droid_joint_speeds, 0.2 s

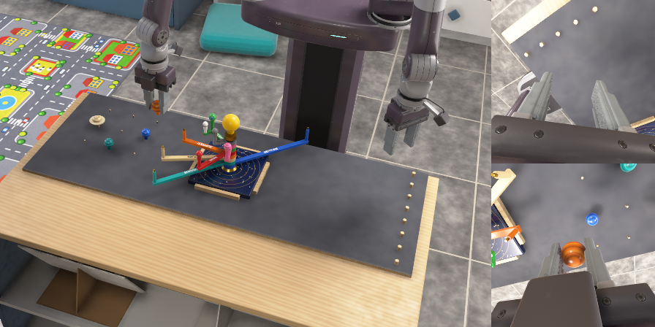R joints 24 42 21 100 -1 18 -17, 406 -342 136, 0 0 -100, -10 -99 0, 31. L joints 17 19 42 99 0 20 -148, 381 289 179, 0 0 -100, 76 -66 0, 54. Torso joints 744. Base. Camera 1634 268 1156, -72 -21 -67, -32 95 5

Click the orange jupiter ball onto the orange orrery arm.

[-0.59, -0.02, -0.11, -0.13, -0.01, 0.26, 0.60, 1.00, 0.00, 0.00, 0.00, 0.00, 0.00, 0.00, 0.00, 0.42, 0.000, 0.000, 0.000, 0.00]
